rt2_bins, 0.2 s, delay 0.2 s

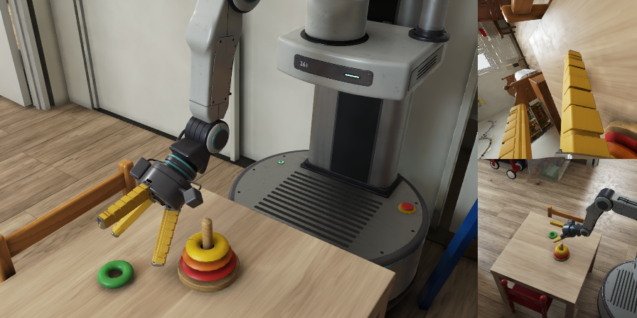R 673 -65 519, 84 -9 -53, -53 5 -85, 101. Camera 1059 462 1067, -69 -50 -52, -59 81 0

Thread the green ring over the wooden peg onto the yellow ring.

0 128 128 128 128 128 128 0
